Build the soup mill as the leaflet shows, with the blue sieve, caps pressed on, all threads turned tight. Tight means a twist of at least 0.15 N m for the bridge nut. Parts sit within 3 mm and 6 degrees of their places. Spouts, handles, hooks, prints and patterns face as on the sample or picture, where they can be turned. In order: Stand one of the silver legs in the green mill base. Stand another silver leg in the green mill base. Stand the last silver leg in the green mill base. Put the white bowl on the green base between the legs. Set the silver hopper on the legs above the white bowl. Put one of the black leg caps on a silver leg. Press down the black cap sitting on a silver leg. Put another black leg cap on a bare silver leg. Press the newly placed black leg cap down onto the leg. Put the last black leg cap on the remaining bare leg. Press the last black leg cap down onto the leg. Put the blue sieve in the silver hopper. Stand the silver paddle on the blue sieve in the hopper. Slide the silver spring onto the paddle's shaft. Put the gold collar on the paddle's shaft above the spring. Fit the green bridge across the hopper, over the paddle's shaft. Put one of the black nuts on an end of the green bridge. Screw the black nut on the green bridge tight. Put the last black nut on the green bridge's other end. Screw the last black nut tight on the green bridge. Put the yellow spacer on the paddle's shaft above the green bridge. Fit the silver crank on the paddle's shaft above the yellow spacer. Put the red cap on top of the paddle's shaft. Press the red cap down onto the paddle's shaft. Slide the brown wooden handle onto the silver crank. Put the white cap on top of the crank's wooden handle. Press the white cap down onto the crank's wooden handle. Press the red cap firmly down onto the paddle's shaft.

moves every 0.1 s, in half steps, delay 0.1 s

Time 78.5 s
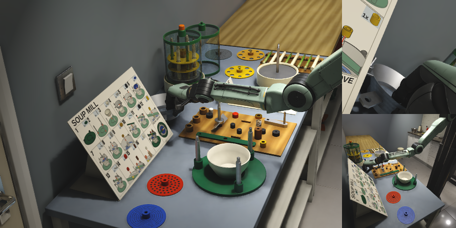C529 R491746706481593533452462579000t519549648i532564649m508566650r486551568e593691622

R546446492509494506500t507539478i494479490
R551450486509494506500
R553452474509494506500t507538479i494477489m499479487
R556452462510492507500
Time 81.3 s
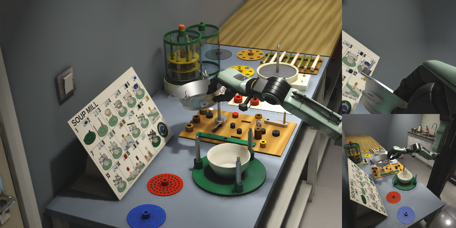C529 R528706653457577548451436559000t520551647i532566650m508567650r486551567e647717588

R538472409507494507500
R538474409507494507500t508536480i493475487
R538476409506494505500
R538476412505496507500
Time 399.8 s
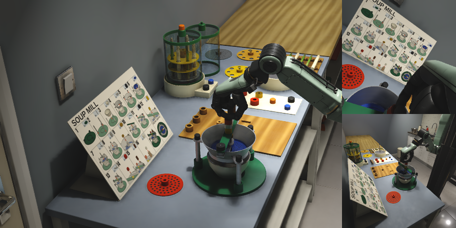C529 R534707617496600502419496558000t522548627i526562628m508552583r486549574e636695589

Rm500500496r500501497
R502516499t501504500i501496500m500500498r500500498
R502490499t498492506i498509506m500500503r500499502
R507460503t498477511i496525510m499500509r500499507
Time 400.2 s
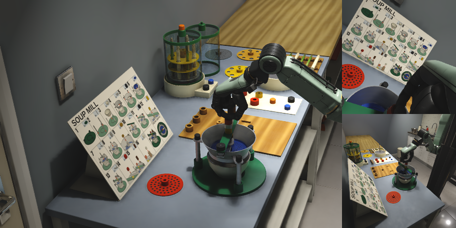C529 R534707617496600501419496558000t522548627i526562629m509552579r486549571e636695589

R520434510t497472510i494532509m499500510r500500508
R537428518t498477506i496525505r500500506
R550436521t499487502i498512502
R548448522
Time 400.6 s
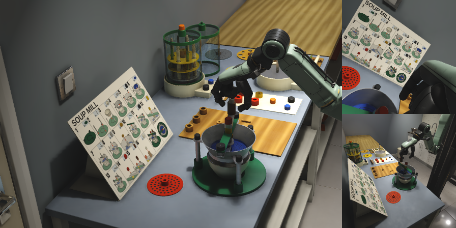C529 R539695619497600502419497558031t520522638i520592639m508552588r486548578e632695591

R538466519
R527482513
R513492505
hold
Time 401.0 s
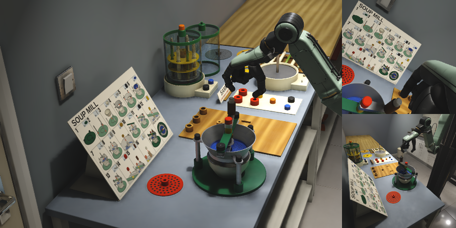C529 R547687623497600502418497558038t519516639i520596640m508552589r486548579e632695592

hold
hold
R488506514t502504494i501497495
R474512529t502505491i501495492
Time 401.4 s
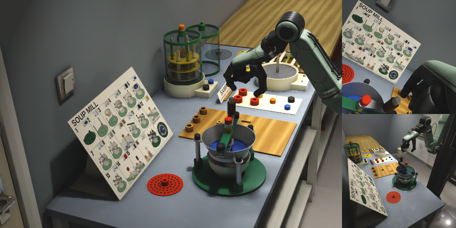C529 R548687623498600502418497558038t519516639i520595640m508552589r486548579e631695592

R465528540t502505491i502496492
R463544544501500502500t501504495i501496495
R472550533t500501501i500499500
R484546519t500504501i500497500m500500498r500500498
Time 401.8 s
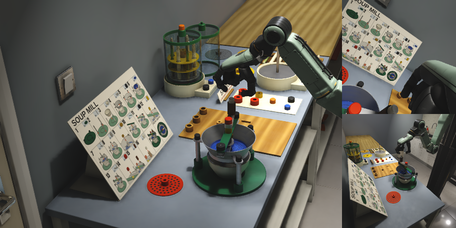C529 R540694632498600502418497558029t522523629i522589631m508552589r486548579e629694595

R493526507t500501499i500499499m500500501r500500501
Rt500500501i500500499m500500501r500500501
Rt501503499i501496498m500500498r500500499
R500502500t500500499i500500499m501500500r500501500
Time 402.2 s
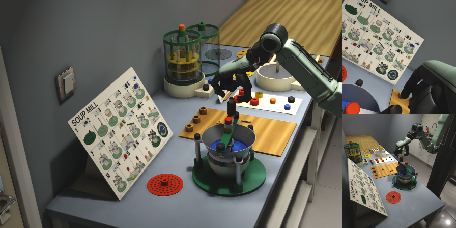C529 R539699633497600502418497558027t521524630i522588631m508552590r486548580e631694594

R500504500t500499498i500498500m500500501r500500501
R501512502t500501499i500497501m500500502r500500501
R501520502501500502500t501505500
R501526502t501505500i501495500
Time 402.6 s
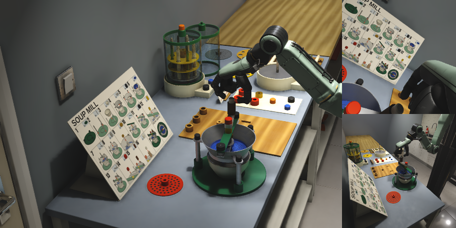C529 R539701634497600502418496558024t522525629i522585631m508552590r486548580e632695594

R503526500t501504500i501494500
R500518500t500503500
R500512500i501495500
Rt500502500i501495500
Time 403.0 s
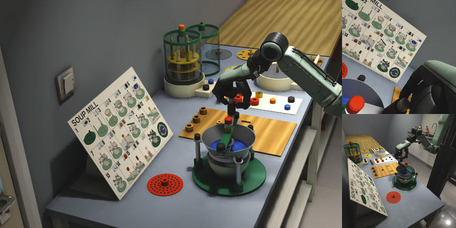C529 R539705634496600502418496558015t523531629i523579631m508552590r486548580e636695593

R500502500t500503500i501495500
Rt500504500i500495500
Rt500500499i500499499
Rt500502498i500497498m500500497r500500498
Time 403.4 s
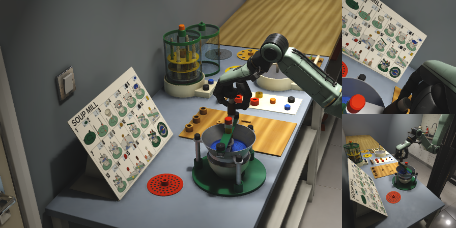C529 R539706634496600502418496558011t522533629i524575632m508552590r486548580e636695592

Rm500499496r500500496
Rt500504499i500496498
Rm500500496r500500496
R502500499m500500496r500500497
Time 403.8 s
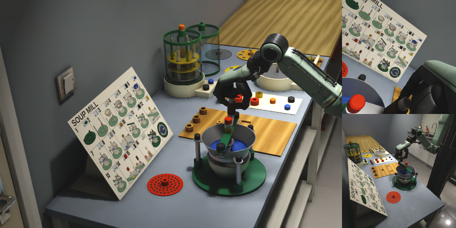C529 R539706634496600502418496558010t523534629i524575631m508552586r486548576e636695592

R509500499m500500496r500500497
R517500496m500500496r500501497
R517500493
R513498493m500501497r500501497
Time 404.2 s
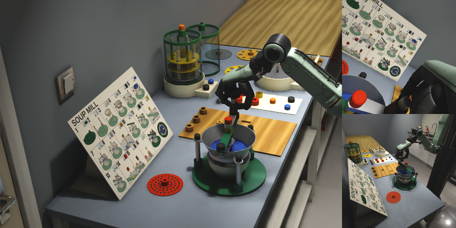C529 R541706633496600502418496558010t523535629i524575631m508552581r486549572e638696592

R508500497
R500502500
R491500504m500501499r500501499
R485500506
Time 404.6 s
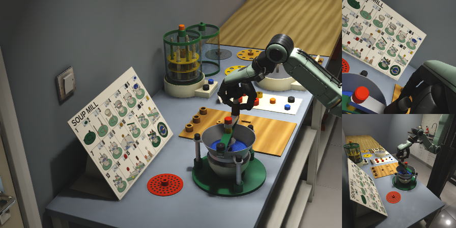C529 R542706632496600503418496558010t523535629i524575631m508553579r486550570e640696591

R489500505
hold
hold
hold
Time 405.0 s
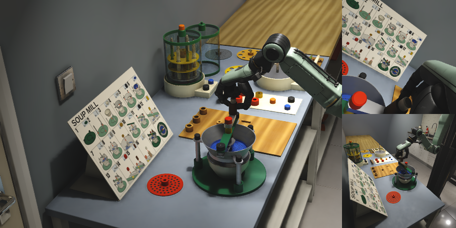C529 R540706633497600502418496558011t523535629i524575631m508554578r486551569e638696592

R500494497
R499492496
R499494496
hold
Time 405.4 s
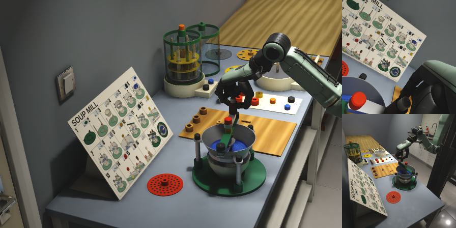C529 R540705633496600503418496558011t523535629i524575631m508554578r486551569e637696592

hold
hold
Rt500501499i501497499
Rt499500500i500499500
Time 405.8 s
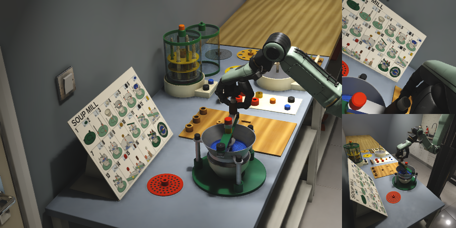C529 R540705632496600503418496558011t523535629i524575631m508554578r486551569e637696592

Rt500499500i500501500
R500498500t500499500
R500486500t500499500i500501500
R500472500t500498500i500501500
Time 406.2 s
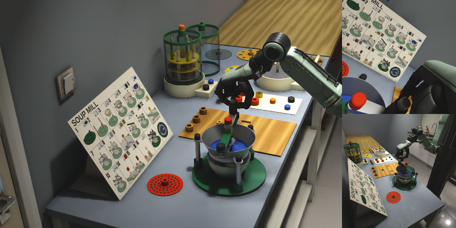C529 R540704632496600502418496558013t522533629i523577631m508554578r486551569e637696592

R500454500t500494501i499505499m500500501r500500501
R507440503t500492500i499509499m500499505r500499505
R530436515t499490501i498511499m500500507r500498507
R556442527t497490506i498511505m500500507r500498508
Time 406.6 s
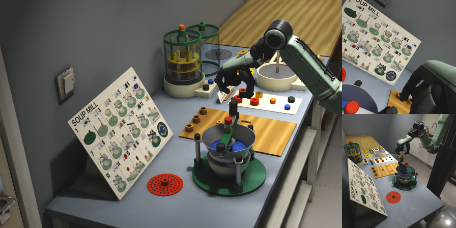C529 R542693633496600503418495558022t522527630i523583630m508553581r486550572e632695594

R561464527t496491511i497511510m500500506
R552486524t497495507i498506508m500499505r500500503
R529498513t500498503i499503504r500500502
R508502504
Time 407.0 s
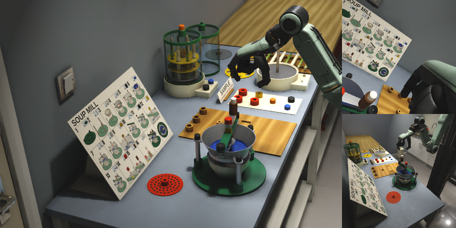C529 R554687639496600502418495558038t519517639i520595639m508552589r486548579e633695596

hold
hold
hold
hold
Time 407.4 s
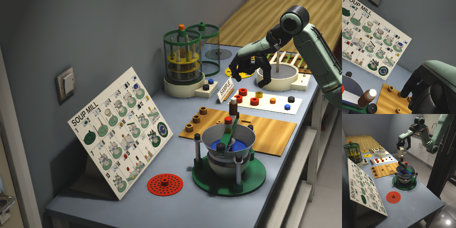C529 R554687639496600502418496558038t520517638i520596640m508552589r486548580e634695596

hold
hold
hold
hold
hold
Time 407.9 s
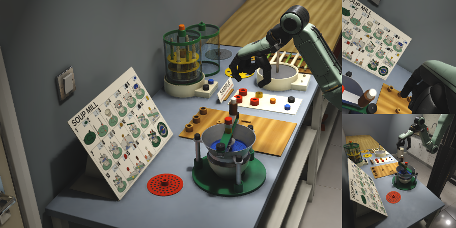C529 R554687639496600502418496558038t520517638i520596640m508552589r486548580e634695596

hold
hold
hold
hold
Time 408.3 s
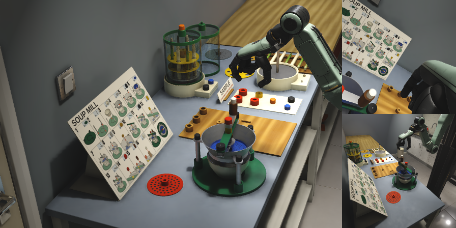C529 R554687639496600502418496558038t520517638i520596640m508552589r486548580e634695596

hold
hold
hold
hold
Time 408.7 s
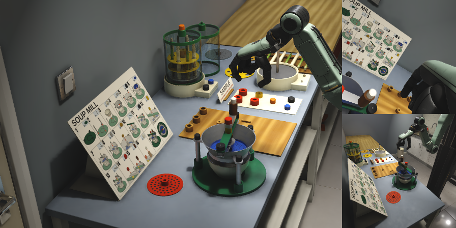C529 R554687639496600502418496558038t520517638i520596640m508552589r486548580e634695596

done
